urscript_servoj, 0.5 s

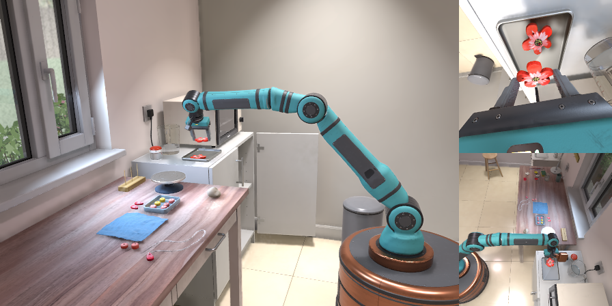R joints 44 37 56 -28 86 88, 678 -733 157, -30 -36 -88, 77 -64 0, 69. Camera 1383 1060 595, -42 -87 -26, -90 44 -3
servoj([0.7625, 0.6390, 0.9765, -0.4855, 1.4951, 1.5302])
rq_move(95)

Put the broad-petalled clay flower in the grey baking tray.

servoj([0.8410, 0.6708, 1.0345, -0.4913, 1.3775, 1.5122])
rq_move(103)
